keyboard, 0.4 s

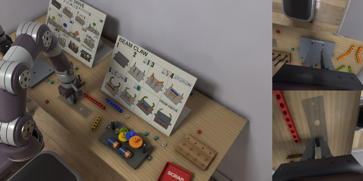R -299 1006 758, -1 100 0, -61 -1 -79, 21. L -604 873 899, 0 100 -1, -77 1 63, 23. Base. Camera 1029, 0 78 63, 100 0 0

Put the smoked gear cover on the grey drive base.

R> f1 w1 x21
